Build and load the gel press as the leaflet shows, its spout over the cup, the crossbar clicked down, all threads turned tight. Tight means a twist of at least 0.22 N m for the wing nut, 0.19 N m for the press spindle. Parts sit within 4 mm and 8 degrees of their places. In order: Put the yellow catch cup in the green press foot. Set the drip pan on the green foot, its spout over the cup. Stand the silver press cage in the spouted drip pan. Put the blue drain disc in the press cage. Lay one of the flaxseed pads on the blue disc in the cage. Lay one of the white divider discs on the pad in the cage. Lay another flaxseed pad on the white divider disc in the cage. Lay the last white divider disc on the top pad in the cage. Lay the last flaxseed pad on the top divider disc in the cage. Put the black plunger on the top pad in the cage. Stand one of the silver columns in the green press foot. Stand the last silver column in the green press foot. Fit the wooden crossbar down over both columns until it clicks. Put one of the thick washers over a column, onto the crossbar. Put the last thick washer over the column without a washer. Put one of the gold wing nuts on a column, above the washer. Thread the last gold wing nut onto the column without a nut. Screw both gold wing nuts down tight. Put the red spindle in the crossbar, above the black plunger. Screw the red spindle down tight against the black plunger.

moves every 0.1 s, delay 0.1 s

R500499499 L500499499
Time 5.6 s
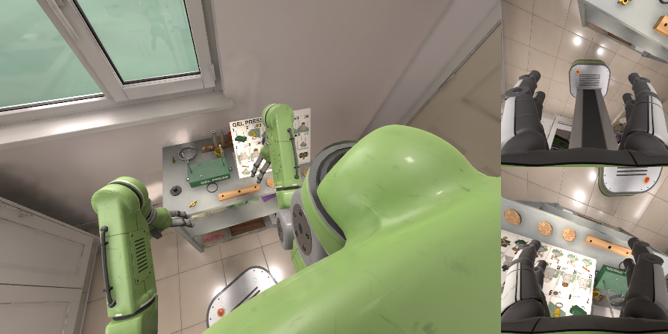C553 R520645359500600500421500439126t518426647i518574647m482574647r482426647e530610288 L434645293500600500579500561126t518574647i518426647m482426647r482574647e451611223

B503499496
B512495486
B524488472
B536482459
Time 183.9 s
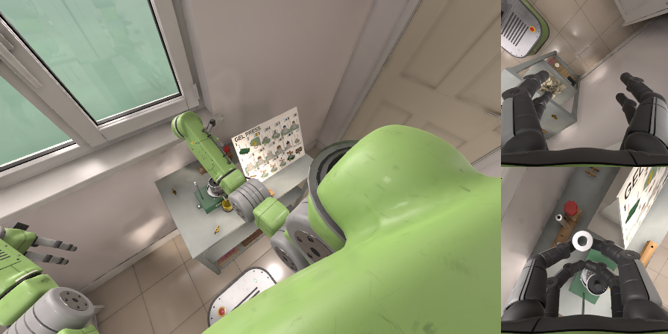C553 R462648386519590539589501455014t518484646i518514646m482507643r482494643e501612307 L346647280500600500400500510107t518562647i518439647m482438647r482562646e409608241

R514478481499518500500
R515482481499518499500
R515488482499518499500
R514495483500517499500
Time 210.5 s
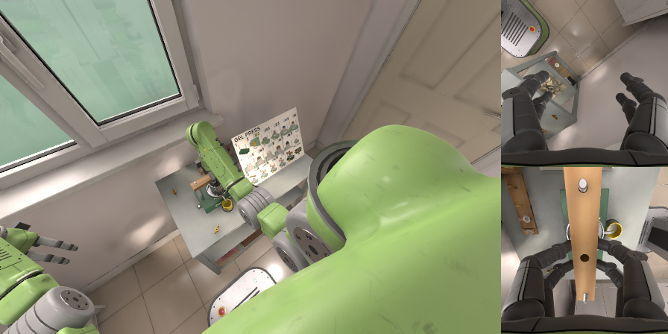C553 R458666364500600500561500421029t518478645i518523645m482523645r482478645e506623306 L346647280500600500400500510107t518562647i518439647m482438647r482562646e408608242

R502498498
R502497498t501528486i500458477
R501496499
hold
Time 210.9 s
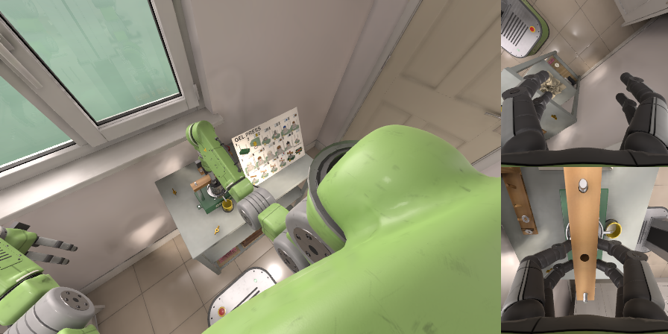C553 R459665363500600500561500421029t518478645i518523645m482523645r482478645e506622305 L346647280500600500400500510107t518562647i518439647m482438647r482562646e409608240

R501495499
hold
R501496499
Rt500522491i500467485m500467485r500532485
Rt500508498i500488497m500488497r500512497
R502497499t500499500i500500501m500500501r500500501
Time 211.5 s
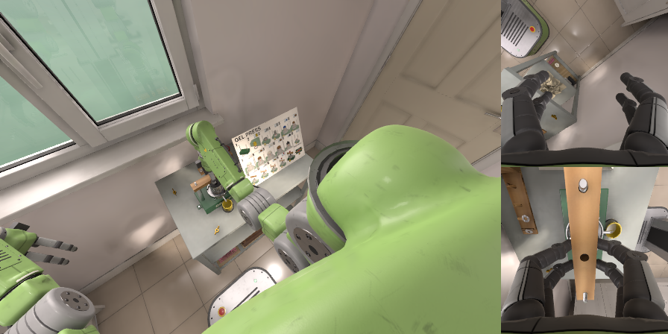C553 R459665363500600500561500421030t518477645i518523646m482523646r482477646e506622305 L346647279500600500400500510107t518562647i518439647m482438647r482562646e409608240

R502498499t500499500i500501500m500501500r500499500
Rt500499499i500501499m500501499r500499499
R501500499t500499499i500502499m500502499r500499499
Rt500495500i500506500m500506500r500495500
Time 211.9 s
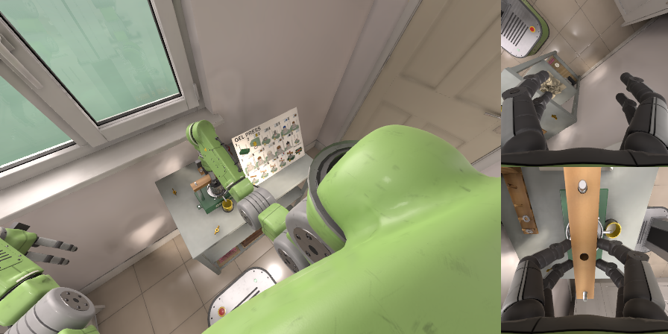C553 R459665363500600500561500421035t518474645i518526646m482525646r482474646e506622305 L346647280500600500400500510107t518562647i518439647m482438647r482562646e409608241

Rt500492501i500507500m500507500r500493500
Rt500494501
R501498499t500497501i500503501r500496501 L503499500
R501488499m500502501 L509499501
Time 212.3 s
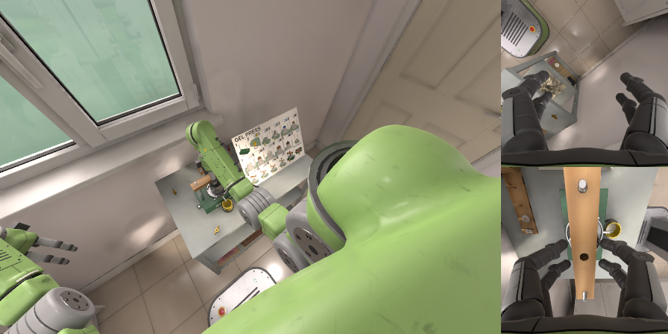C553 R459665363500600500561500421049t518468646i518532646m482532646r482468646e506622305 L346647280500600500400500510107t518562647i518439647m482438647r482562646e409608241

R501477499 L519499502
R502470499 L531499505
R502470499 L541499506
R502480500 L546499508
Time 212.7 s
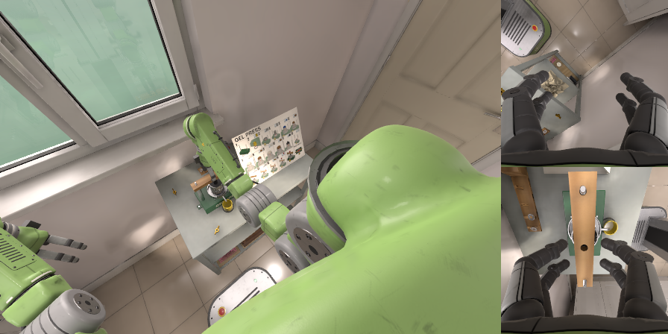C553 R459653363500600500561500421049t518467647i518533647m482533647r482467647e506616306 L360647282500600500400500510107t518562647i518439647m482438647r482562646e417610239

R501492500 L546499508
L538500507
L528500505
L515500502
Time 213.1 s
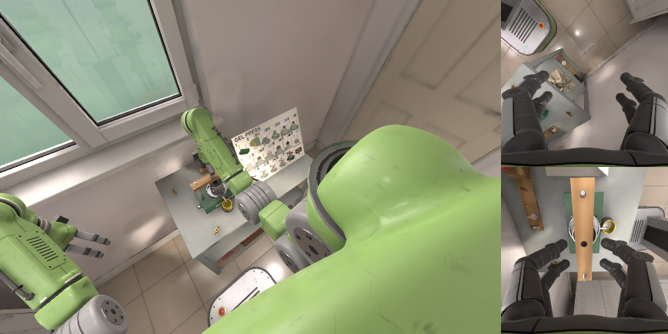C553 R458653363500600500561500421049t518467647i518533647m482533647r482467647e505615306 L372647285499600500400499510107t518562647i518439647m482438647r482562646e427612237

L506500500
hold
hold
hold
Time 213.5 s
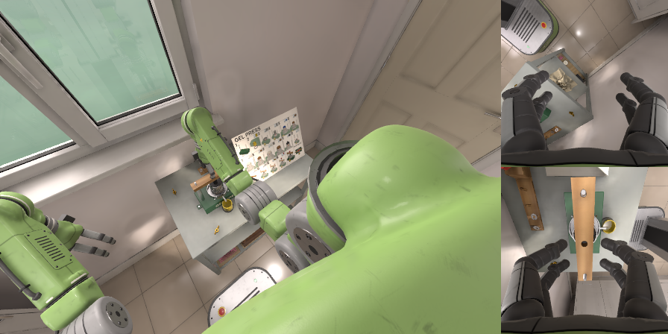C553 R459653363500600500561500421049t518467647i518533647m482533647r482467647e505615306 L374647285500600500400500510107t518562647i518439647m482438647r482562646e428612237

hold
L500499499
R501499499
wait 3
B500502497
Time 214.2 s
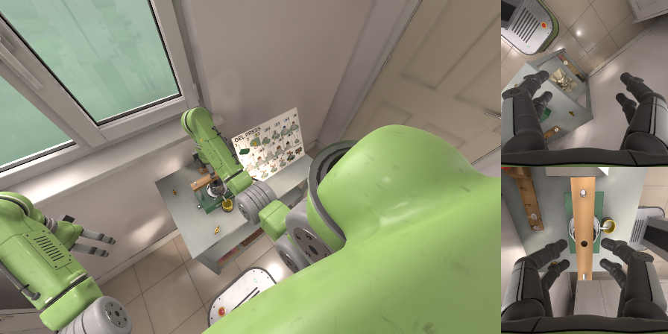C553 R459653363500600500561500421049t518467647i518533647m482533647r482467647e505615306 L374647285500600500400500510107t518562647i518439647m482438647r482562646e427612237

B500506491
B500511483
B500516475
B501520468
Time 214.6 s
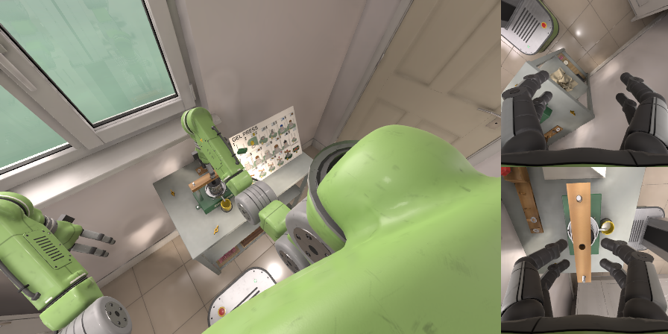C553 R458653363500600500561500421049t518467647i518533647m482533647r482467647e504615306 L373647285500600500400500510107t518562647i518439647m482438647r482562646e427612236

L499500498 B501524462
B501528456
B501533449
B502536443
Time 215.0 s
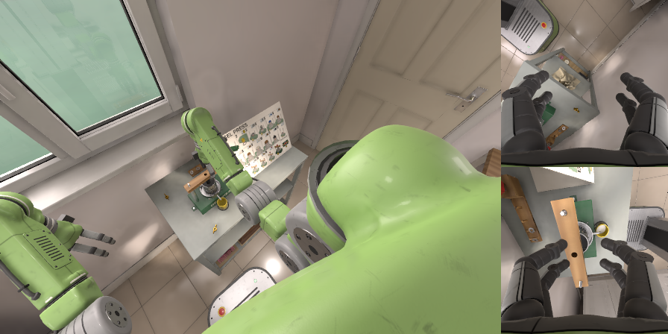C553 R458653363500600500561500421049t518467647i518533647m482533647r482467647e505615306 L373647285500600500400500510107t518562647i518439647m482438647r482562646e427612236

B503539437
B503542433
B503546428
B503548424
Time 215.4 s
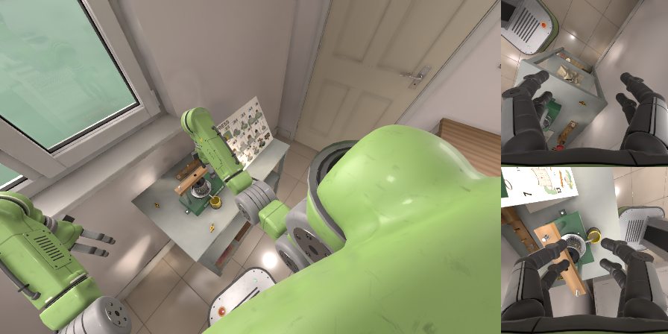C553 R458653363500600500561500421049t518467647i518533647m482533647r482467647e504615306 L373647285500600500400500510107t518562647i518439647m482438647r482562646e427612237

B504551420
B504553417
B504554415
B505555413
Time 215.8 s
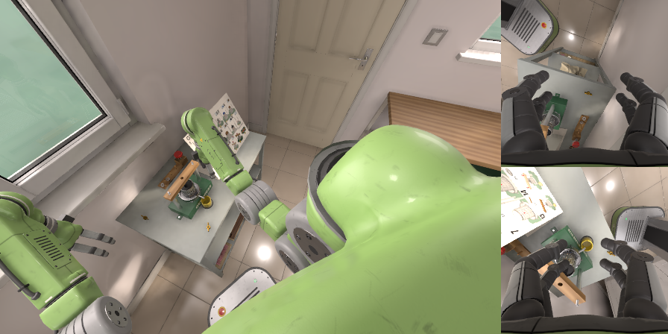C553 R458653363500600500561500421049t518467647i518533647m482533647r482467647e505615307 L373647285500600500400500510107t518562647i518439647m482438647r482562646e427612237

B505556411
B505556411
B505556411
B505556411
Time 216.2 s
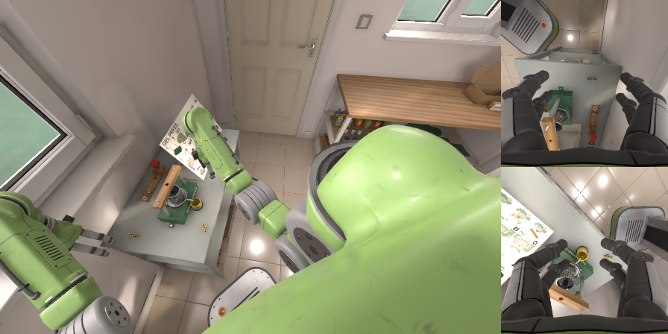C553 R458653363500600500561500421049t518467647i518533647m482533647r482467647e505615307 L373647285500600500400500510107t518562647i518439647m482438647r482562646e427612237

B504556411
B504554414
B504553416
B504551419
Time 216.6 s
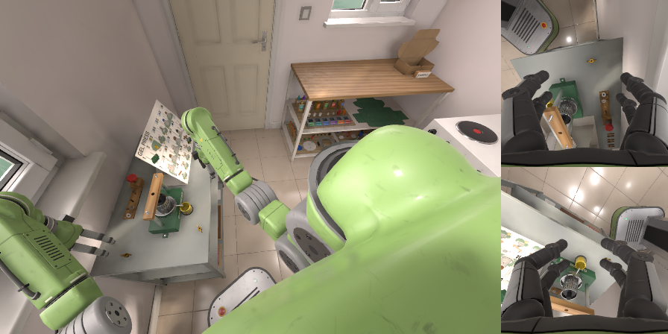C553 R458652363500600500561500421049t518467647i518533647m482533647r482467647e505615307 L374647285500600500400500510107t518562647i518439647m482438647r482562646e427612237

B504549422
B504547426
B503544430
B502541436
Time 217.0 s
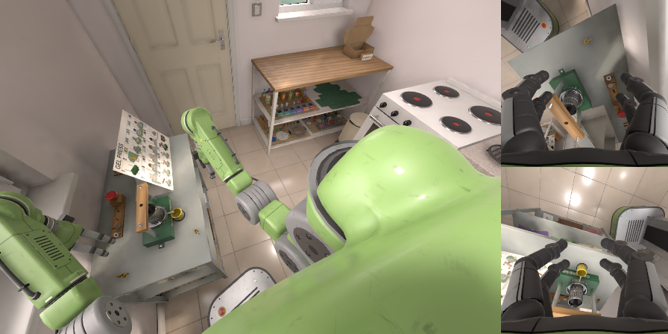C553 R459653363500600500561500421049t518467647i518533647m482533647r482467647e505615307 L374648285500600500400500510107t518562647i518439647m482438647r482562646e427612237

B502537441
B502534446
B502530453
B501526459
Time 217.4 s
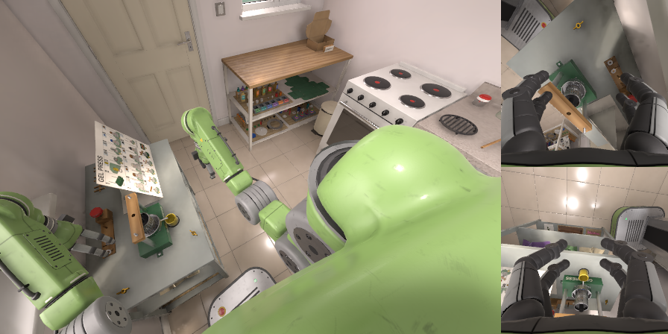C553 R459652363500600500561500421049t518467647i518533647m482533647r482467647e505615307 L374647285500600500400500510107t518562647i518439647m482438647r482562646e427612237

B501521466
B500517472
B500513480
B500508487
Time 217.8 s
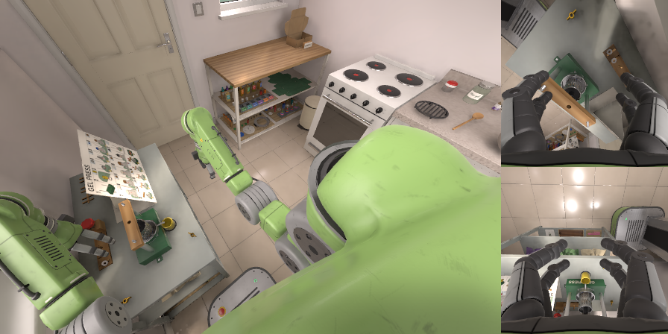C553 R459653363500600500561500421049t518467647i518533647m482533647r482467647e505615307 L374648285500600500400500510107t518562647i518439647m482438647r482562646e428612237

hold
hold
hold
Lt500501500i500499500
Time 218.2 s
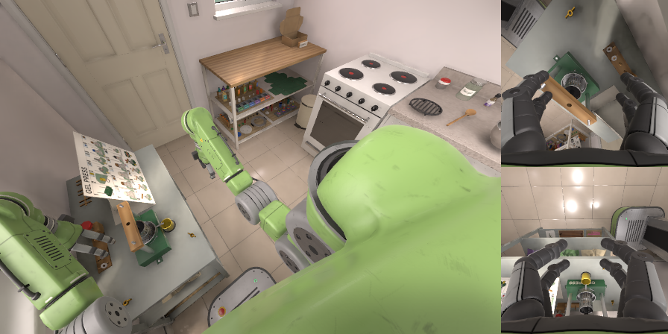C553 R459653363500600500561500421049t518467647i518533647m482533647r482467647e505615306 L374647285500600500400500510107t518562647i518439647m482438647r482562646e427612237

Lt500504500i500496500m500497500r500503501
Lt500508500i500492500m500492500r500507501
Lt500510500i500490500m500490500r500510500
Lt500508500i500492500m500491500r500508500
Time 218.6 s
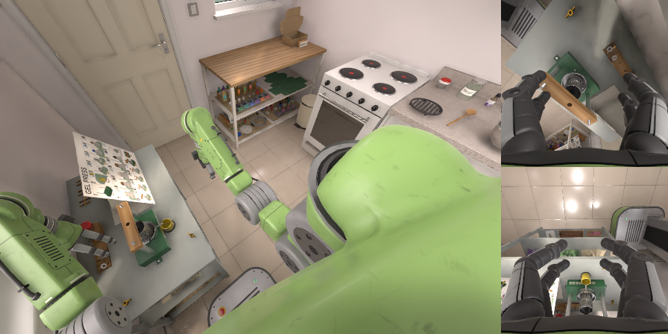C553 R459653363500600500561500421049t518467647i518533647m482533647r482467647e505615306 L374647285500600500400500510123t518570647i518431647m482431647r482569647e427612237

hold
hold
hold
hold
L500504501500506500500t500494500i500505500m500506500r500495500
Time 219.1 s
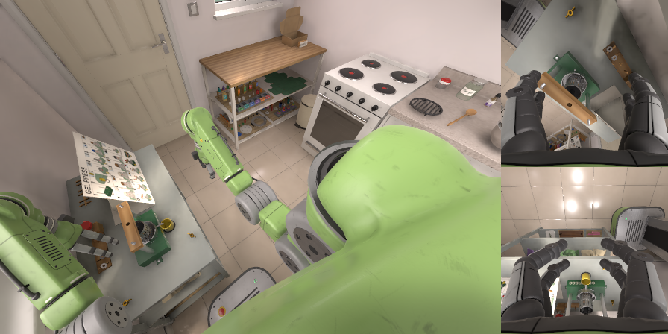C553 R459653363500600500561500421049t518467647i518533647m482533647r482467647e505615306 L374647285500600500400500510126t518574647i518426647m482426647r482574647e427612237

L498510504500514500500t500489500i500510500m500511500r500490500e498502503
L494518508500524500500t500489500i500511500m500511500r500489500e496500505
L491524511500533500500t500491499i500510499m500510499r500490499e494501507
L487529512500540500500t500494499i500510499m500511499r500490499
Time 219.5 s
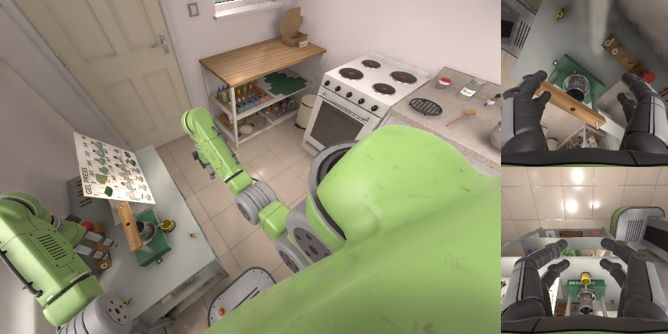C553 R458653363500600500561500421049t518467647i518533647m482533647r482467647e505615306 L371656289501600499411501546104t518560647i518440647m482440647r482560647e426613238

L484532509500544500500t500495500i500511500m500511500r500489500
L482533502500546500500t500495500i500512500m500512500r500488500
L482533496500546500500t500493500i500512498m500513497r500487498
L483533490499546500500t500492500i500512494m500512494r500488494
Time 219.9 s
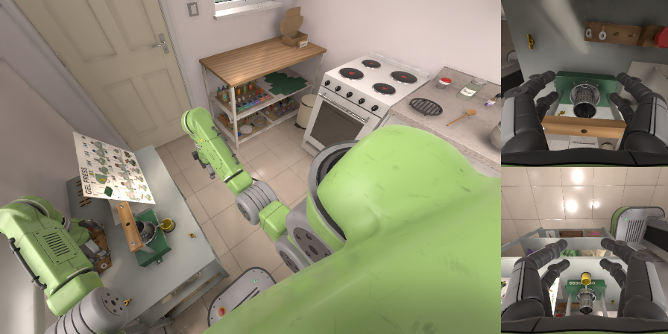C553 R459653363500600500561500421049t518467647i518533647m482533647r482467647e505615306 L364668290501600498450502586086t518554647i518453646m482453646r482547646e422615241

L485534487499546500500t500492500i500513488m500513488r500487488
L486534484499546500500t500492499i500513486m500512487r500488486
L487533483499545500500t500491495i500511490m500511490r500489490
L488533482499545501500t500491491i500510495m500510495r500490495
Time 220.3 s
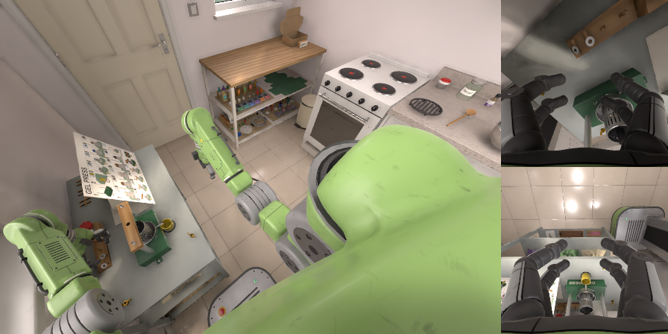C553 R459653363500600500561500421049t518467647i518533647m482533647r482467647e505615306 L357684284500600495520505598055t518542644i518471631m482471631r482530631e419617240

L490533482499545501500t500490488i500502499m500502499r500497499
L491532482500544501500t500488489i500505500m500504500r500495500
L492528483500540501500t500490493i500503500r500497500
L494522487501531501500t500492497
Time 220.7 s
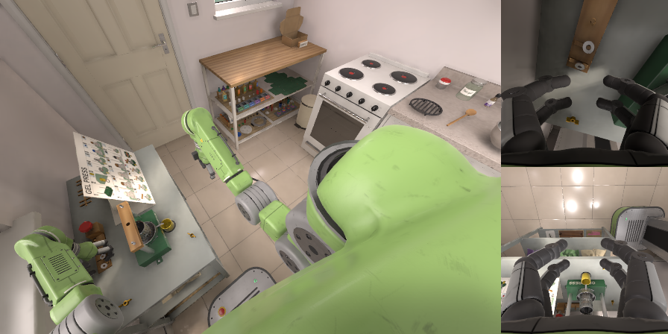C553 R459653363500600500561500421049t518467647i518533647m482533647r482467647e505615306 L353697277497600496572505570036t518528631i518476631m482475631r482524631e418620237

L497515491500521501500t500503501i500503499m500503499r500497499
L499507495500511501500t500497498i500508497m500508497r500492497
L500502498500504500500t500499499i500501500m500501500r500499500
Lt500494497i500504498m500504498r500496498
